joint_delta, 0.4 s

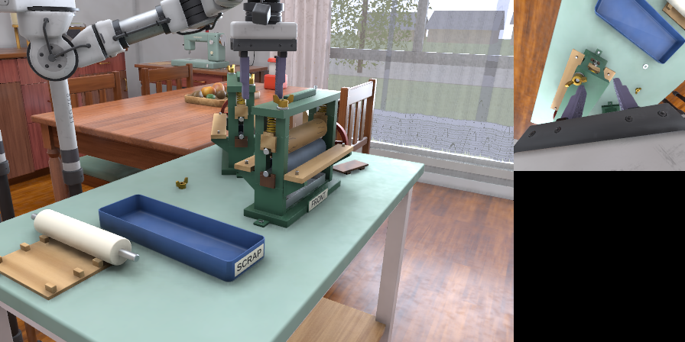R joints -33 108 81 86 -107 -99 9, 772 -120 1106, 0 0 -100, -91 -42 0, 51. Torso joints 664. Base. Camera 965 -887 1229, -24 91 -33, 97 26 1

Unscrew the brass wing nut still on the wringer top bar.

R554494505455513490591500 B500500500
